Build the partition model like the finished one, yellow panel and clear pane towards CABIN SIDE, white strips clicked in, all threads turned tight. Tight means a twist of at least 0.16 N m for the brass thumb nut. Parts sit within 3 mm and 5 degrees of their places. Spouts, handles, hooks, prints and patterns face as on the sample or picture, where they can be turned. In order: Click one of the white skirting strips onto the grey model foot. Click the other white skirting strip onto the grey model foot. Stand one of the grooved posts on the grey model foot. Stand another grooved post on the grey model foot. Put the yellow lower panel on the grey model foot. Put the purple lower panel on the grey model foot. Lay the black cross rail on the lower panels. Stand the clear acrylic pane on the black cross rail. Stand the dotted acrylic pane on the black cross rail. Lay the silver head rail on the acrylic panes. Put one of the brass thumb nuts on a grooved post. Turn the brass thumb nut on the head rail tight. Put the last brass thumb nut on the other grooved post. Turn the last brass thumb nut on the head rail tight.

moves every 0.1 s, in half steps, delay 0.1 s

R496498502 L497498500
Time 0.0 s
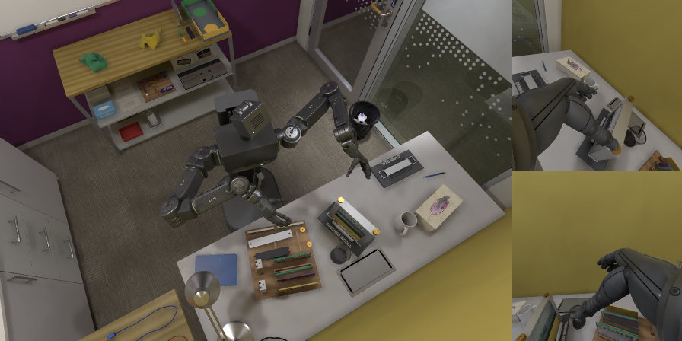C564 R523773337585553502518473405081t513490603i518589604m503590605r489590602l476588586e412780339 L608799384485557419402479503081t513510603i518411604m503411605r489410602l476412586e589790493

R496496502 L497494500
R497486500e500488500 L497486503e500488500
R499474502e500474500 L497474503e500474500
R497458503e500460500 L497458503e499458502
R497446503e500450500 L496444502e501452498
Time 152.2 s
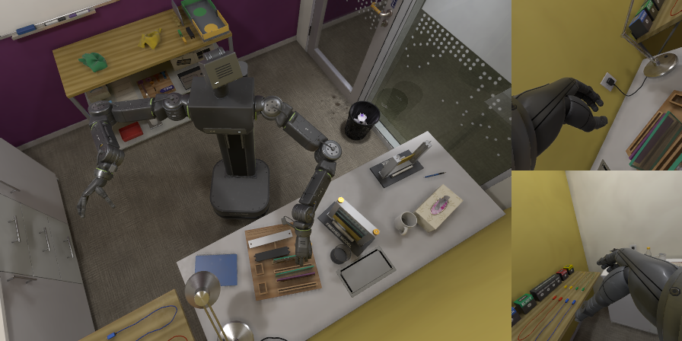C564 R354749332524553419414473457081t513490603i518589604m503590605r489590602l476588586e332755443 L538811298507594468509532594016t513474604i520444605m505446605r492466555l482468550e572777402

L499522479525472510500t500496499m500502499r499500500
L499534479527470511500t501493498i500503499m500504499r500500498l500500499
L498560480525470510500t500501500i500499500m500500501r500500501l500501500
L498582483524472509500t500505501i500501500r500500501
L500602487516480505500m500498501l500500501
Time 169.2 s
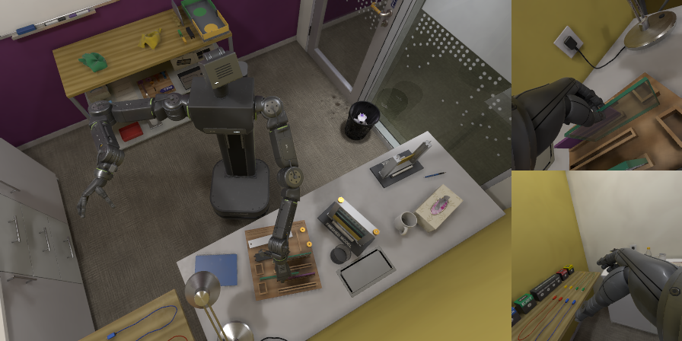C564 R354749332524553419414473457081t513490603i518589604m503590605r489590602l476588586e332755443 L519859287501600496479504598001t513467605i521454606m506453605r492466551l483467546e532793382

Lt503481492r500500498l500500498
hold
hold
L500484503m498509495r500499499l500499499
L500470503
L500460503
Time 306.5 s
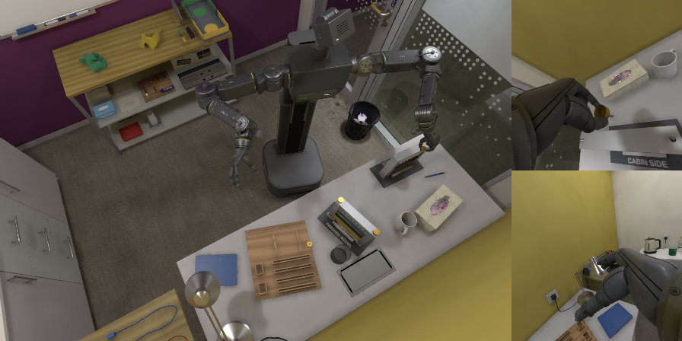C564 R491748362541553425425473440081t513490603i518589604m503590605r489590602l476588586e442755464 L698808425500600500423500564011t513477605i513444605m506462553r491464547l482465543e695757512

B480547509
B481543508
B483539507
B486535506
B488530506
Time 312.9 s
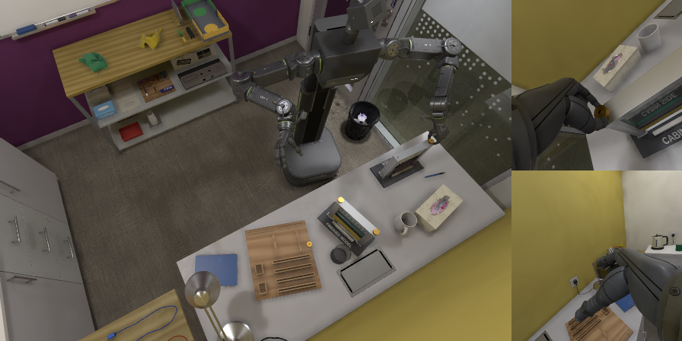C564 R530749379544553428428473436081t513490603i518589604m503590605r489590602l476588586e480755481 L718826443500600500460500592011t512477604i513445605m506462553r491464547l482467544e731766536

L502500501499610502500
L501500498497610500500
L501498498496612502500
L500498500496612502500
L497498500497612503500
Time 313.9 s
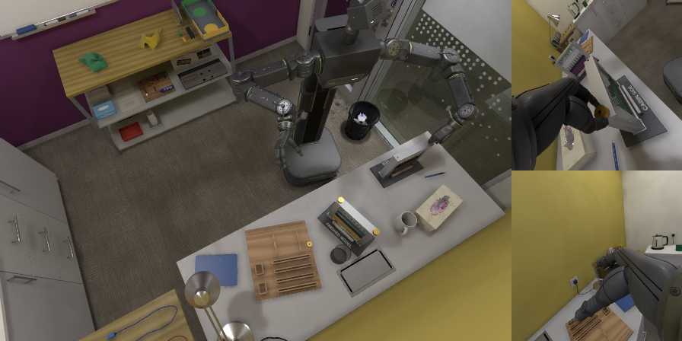C564 R530749379544553428428473436081t513490603i518589604m503590605r489590602l476588586e480755481 L719826443500600499585500552011t513477604i513445605m506462553r491464547l482467544e729774526

hold
hold
hold
L499498502500498500500t500491498i501509498l500501501
L499498502500492500500t500497499i500503499l500500501
L500498503500482500500t500501500i500499500l500499500
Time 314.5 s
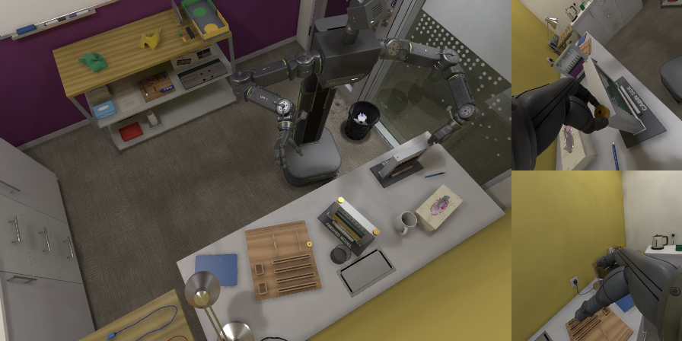C564 R530749379544553428428473436081t513490603i518589604m503590605r489590602l476588586e480755481 L718826443500600499586500552012t513477604i513445605m506462553r491464547l482467544e729774526

L500500503500468500500t500501500i500499500l500499500
L500500503500434500500t500502500i500498500
L500500503500400500500t500502500i500498500
L499498504500380500500t500504500i500496500
L499498504499374502500
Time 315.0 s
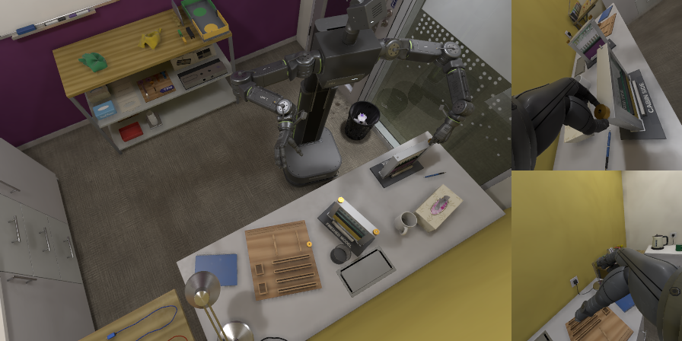C564 R530749379544553428428473436081t513490603i518589604m503590605r489590602l476588586e480755481 L719826444501600501557498582016t512480604i512442605m506462553r491464547l482466544e730769532

L495496503496374502500i500498500m500501502r500500501l501500501
L494496501496376502500m500500505r501503503
L496496499494372501500m500500505r500502505l500500501
L500496497496366499500m500500505r500501503l500500501e498538462
L503494497494388498500m500501504r500500502l500500501
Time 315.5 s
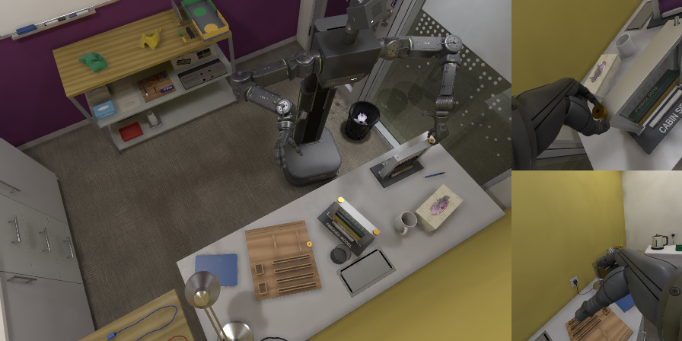C564 R530749379544553428428473436081t513490603i518589604m503590605r489590602l476588586e480755481 L718826444499600502470498595020t512483604i512439605m506463558r492467551l482466546e731764538

L503492497494430498500m500501504r500500502l500500501
Ll500500501
Lr500500502l500500501
Lr500500502l500500501
Ll500500501
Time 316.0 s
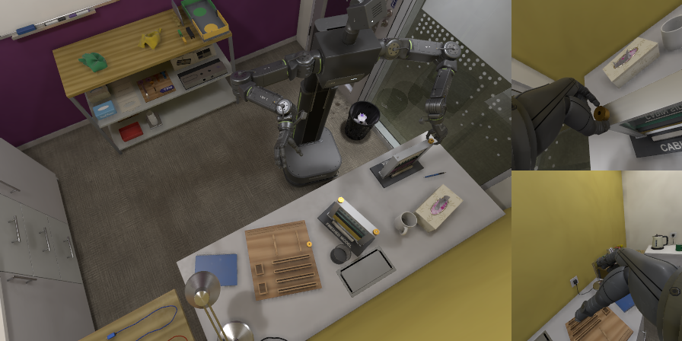C564 R530749379544553428428473436081t513490603i518589604m503590605r489590602l476588586e480755481 L718826444500600499435501576019t512483604i512439605m506464562r492466554l481466547e730769533

L500500503t500496500i500503500r500500502l501501503
L502500504503500500500t500495500i500505500
Lt500495500i500505500
L503500503503504500500t501494499i501506499
L502500501502510501500t502480494i503519494m500500498r500500498l500499498
L502500501502524501500t503469487i505529486m500500497l501500498
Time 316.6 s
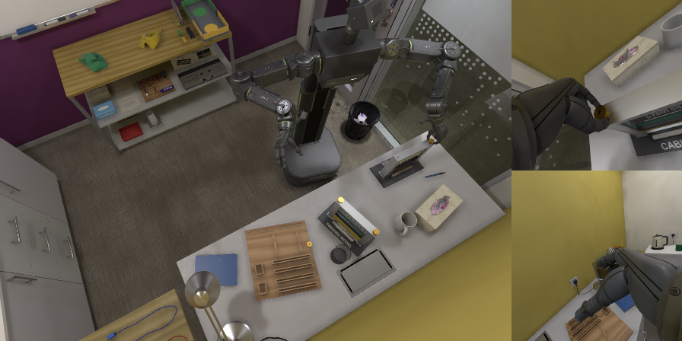C564 R530749379544553428428473436081t513490603i518589604m503590605r489590602l476588586e480755481 L719826444500600500436500576013t513479605i513443605m506464562r492467556l482467550e730769532

L500500503500540500500r500500497l501500498
L500500503500566500500t502473489i504526488m500500497l501500498
L499500504500586500500t502475490i503523490m500500497r500500498l500500498
L500500503500600503500t502478492i503520492r500500498l500500498
L500498503499606502500t502482494i500517494m500500497r500500498l500500498
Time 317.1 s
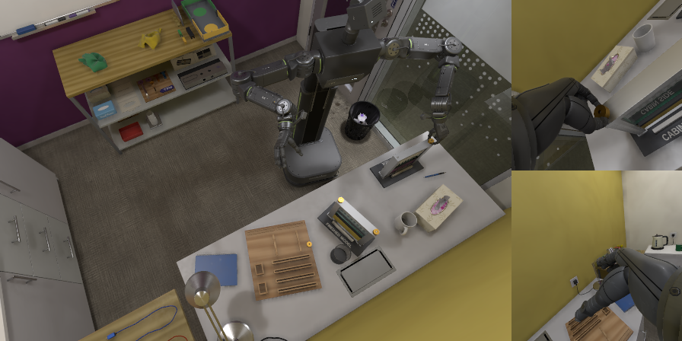C564 R530749379544553428428473436081t513490603i518589604m503590605r489590602l476588586e480755481 L719826444500600502465498594009t513476604i515445605m506464558r492467553l483467547e731765536

L503498500497608503500t503485496i497515495r500500498
L503498500496608502500t504485496i499515495m500500498r500500498l500500498
L501498498497608503500t502487497i501512497m500499498r500500498l500499498
L500498500497608503500t500491498i501509498r500499498
L497498500497608503500t498494498i501507498
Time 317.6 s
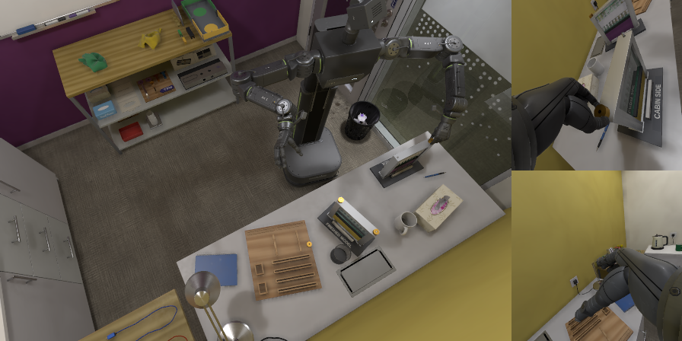C564 R530749379544553428428473436081t513490603i518589604m503590605r489590602l476588586e480755481 L719826444501600502540498592010t515477604i512445605m506464554r492467549l482467544e731765536

L497500500497602503500t498496499i501505499l500499500
L497498500499572502500t498497499i501504499m500500502r500498500l500500501
Lt498494499i501507499r500499501
Lt499491498i502510498m500500501r499499500
Lt499489497i502512497m500500499l500499500
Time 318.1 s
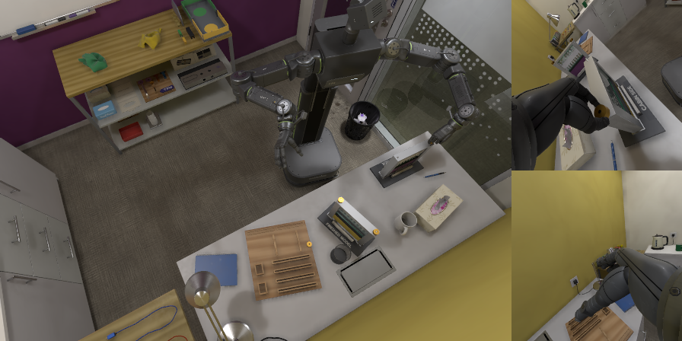C564 R530749379544553428428473436081t513490603i518589604m503590605r489590602l476588586e480755481 L719826444500600501585500552012t514478604i513444605m506463555r492465549l482466544e729773526

Lt499490497i501510497r500499499l500499499
L500500503t499493498i501507498m500499499
L500500503500498500500t500497499i501503499
L500500503500494500500t501500500i501500500m500500501r500501501l500501501
L500498503500486500500t500501500i500499500
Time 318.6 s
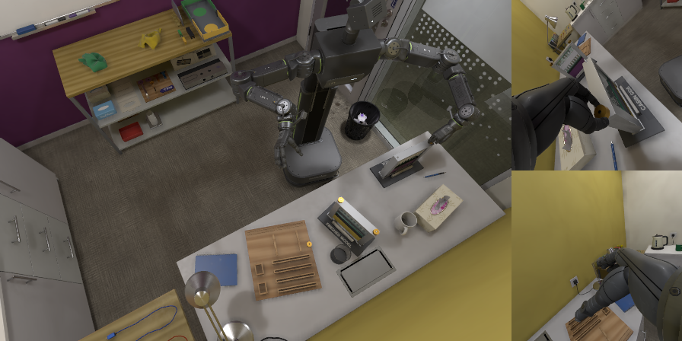C564 R530749379544553428428473436081t513490603i518589604m503590605r489590602l476588586e480755481 L719826444500600501586500552012t514478604i513444605m506462554r492464548l482465543e729773525

L499498502500476500500t500502500i500499500
L499500502500448500500t500502500i500498500
L500500503501412498500t500503500i500497500
L501500506500386497500t500503500i500496500
L499498504498376499500i500498500
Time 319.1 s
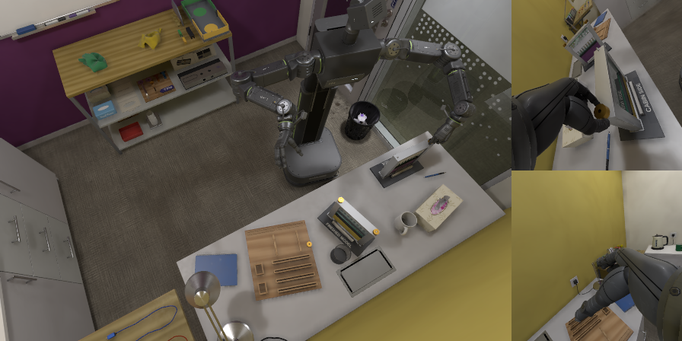C564 R530749379544553428428473436081t513490603i518589604m503590605r489590602l476588586e480755481 L719826444501600502562498579017t514481604i513440605m506463555r492465549l481466544e730770531

L495496503497376500500i500499500m500501503r500500502l500500501
L494496501497376500500m500501504r500501504l501501502
L496496499496374499500t499500500m500500505l501502502
L500496497494368498500m500500504r500501503l501501502
L503494497494376498500t499500500
